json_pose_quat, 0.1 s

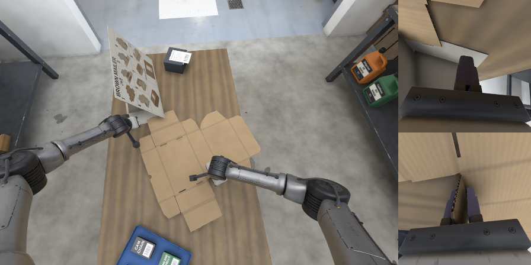R 349 -60 832, 0 1 -100, 88 47 0, 12. L 574 350 854, 46 0 -89, -30 94 -16, 0. Base. Head 3 68. Camera 217 3 1668, 38 2 -93, 6 -100 0
{"right": {"position": [0.349, -0.060, 0.832], "rotation": [0.004, -0.514, -0.858, -0.003], "gripper": 0.012}, "left": {"position": [0.574, 0.350, 0.854], "rotation": [0.235, -0.168, 0.956, -0.042], "gripper": 0.000}, "base": [0.000, 0.000, 0.000], "head": [0.058, 1.183]}

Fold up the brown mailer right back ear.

{"right": {"gripper": 0.000}, "left": {"position": [0.603, 0.367, 0.841], "rotation": [0.251, -0.173, 0.951, -0.046]}}
